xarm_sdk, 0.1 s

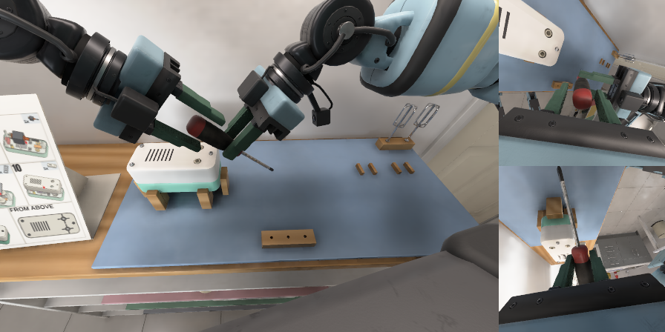R 437 -51 208, 0 68 -73, -100 0 0, 29. L 438 -15 244, 1 -70 -72, 0 -72 70, 50. Base. Head -15 48. Camera 191 -21 427, 65 -17 -74, -26 -97 0
right.set_servo_cartesian([437.5, -50.8, 208.1, 179.9, 42.9, -90.3])
right.set_gripper_position(224)
left.set_servo_cartesian([437.7, -14.8, 243.6, 135.7, -0.2, 0.3])
left.set_gripper_position(389)
base.move(0.0, 0.0, 0.0)
head.move(-14.9, 48.0)

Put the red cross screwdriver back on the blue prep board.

right.set_servo_cartesian([437.2, -50.5, 208.5, 179.9, 42.9, -90.3])
right.set_gripper_position(154)
left.set_servo_cartesian([437.5, 11.4, 270.5, 135.8, -0.4, 0.3])
